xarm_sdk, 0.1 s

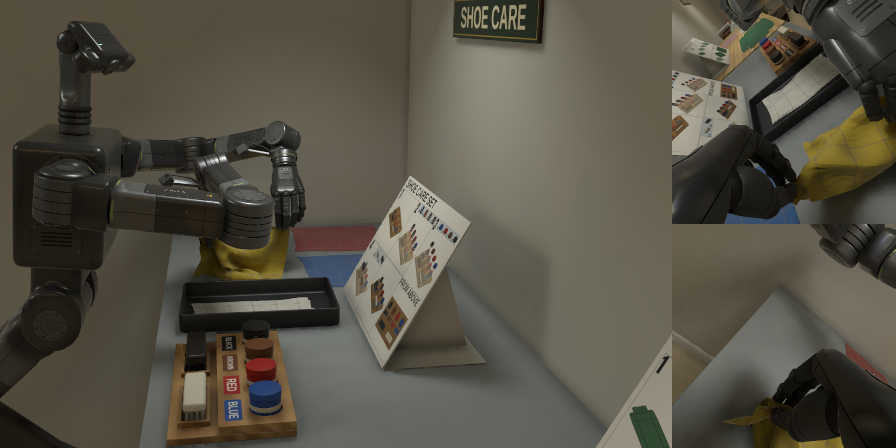R 283 171 89, 0 3 -100, -1 100 3, 0, tips 15 40 125, 21 56 126, 4 54 125, -13 49 121, -27 51 110. L 456 196 121, 0 -2 -100, 0 100 -2, 1, tips 15 -40 124, 21 -55 125, 4 -57 126, -12 -51 122, -28 -53 109. Base. Camera 327 -1640 602, 14 96 -25, 99 -14 0
right.set_servo_cartesian([282.5, 170.5, 89.4, 178.3, -0.1, -179.6])
right.set_gripper_position(0)
right.move_thumb(14.8, 40.2, 124.6)
right.move_index(21.0, 55.7, 125.7)
right.move_middle(4.0, 54.2, 125.3)
right.move_ring(-12.7, 48.6, 121.4)
right.move_little(-27.2, 51.0, 109.5)
left.set_servo_cartesian([456.4, 196.0, 120.6, -178.7, -0.1, -179.8])
left.set_gripper_position(12)
left.move_thumb(15.0, -40.0, 124.5)
left.move_index(21.4, -55.3, 125.0)
left.move_middle(4.5, -57.4, 125.7)
left.move_ring(-12.2, -51.1, 121.6)
left.move_little(-27.7, -53.1, 108.9)
base.move(0.0, 0.0, 0.0)

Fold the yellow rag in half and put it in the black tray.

right.set_servo_cartesian([281.8, 181.3, 81.3, 178.2, -0.1, -179.6])
right.move_thumb(14.9, 41.6, 124.1)
right.move_index(20.8, 54.1, 124.9)
right.move_middle(4.1, 54.0, 124.9)
right.move_ring(-12.7, 49.0, 121.4)
right.move_little(-27.1, 51.0, 109.5)
left.set_servo_cartesian([455.9, 214.0, 104.3, -178.8, -0.1, -179.8])
left.set_gripper_position(0)
left.move_thumb(14.8, -41.0, 123.9)
left.move_index(21.1, -53.6, 124.8)
left.move_middle(4.5, -57.2, 125.7)
left.move_ring(-12.2, -51.0, 121.6)
left.move_little(-27.6, -53.1, 108.9)
base.move(0.2, 0.0, 0.0)
